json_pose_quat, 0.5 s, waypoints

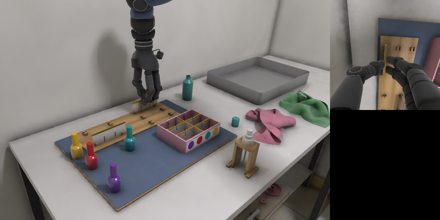R 899 78 63, -5 -2 -100, -93 -37 5, 0, tips 0 -11 176, 15 10 177, -15 10 178. Camera 65 333 486, 82 -32 -48, -35 -93 3
{"arm": {"position": [0.899, 0.078, 0.063], "rotation": [0.022, 0.826, -0.563, -0.015], "gripper": 0.000, "thumb": [0.000, -0.011, 0.176], "index": [0.015, 0.010, 0.177], "middle": [-0.015, 0.010, 0.178]}}

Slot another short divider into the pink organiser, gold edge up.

{"arm": {"position": [0.861, 0.069, 0.107], "rotation": [0.021, 0.743, -0.668, -0.021], "thumb": [0.000, 0.000, 0.171], "index": [0.015, 0.002, 0.174], "middle": [-0.015, 0.001, 0.174]}}
